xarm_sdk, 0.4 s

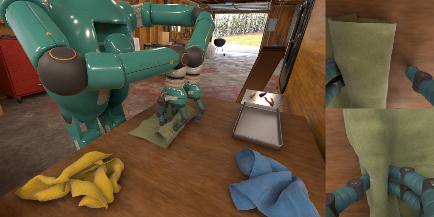R 407 -37 830, -1 0 -100, -100 -1 1, 15, tips 0 -17 144, 12 15 146, -12 15 146. L 415 77 820, 0 0 -100, 100 1 0, 69, tips 0 43 146, 12 -42 147, -12 -43 147. Base. Camera 655 -511 1138, -47 78 -41, 85 53 3
right.set_servo_cartesian([407.5, -36.6, 830.5, 179.5, -0.2, -89.5])
right.set_gripper_position(99)
right.move_thumb(0.0, -16.9, 144.4)
right.move_index(11.5, 14.9, 145.8)
right.move_middle(-11.5, 14.8, 145.7)
left.set_servo_cartesian([414.9, 77.1, 820.0, -179.7, 0.0, 90.7])
left.set_gripper_position(463)
left.move_thumb(0.0, 43.3, 145.6)
left.move_index(11.5, -42.2, 147.0)
left.move_middle(-11.5, -42.6, 146.7)
base.move(0.0, 0.0, 0.0)

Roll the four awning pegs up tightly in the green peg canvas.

right.set_servo_cartesian([407.5, -37.6, 829.5, 179.4, -0.1, -89.7])
right.set_gripper_position(355)
right.move_thumb(0.0, -36.2, 145.4)
right.move_index(11.5, 34.0, 146.8)
right.move_middle(-11.5, 34.2, 146.4)
left.set_servo_cartesian([415.3, 76.9, 819.5, -179.7, 0.0, 90.7])
left.set_gripper_position(457)
left.move_thumb(0.0, 43.7, 145.4)
left.move_index(11.5, -41.5, 146.9)
left.move_middle(-11.5, -42.1, 146.7)
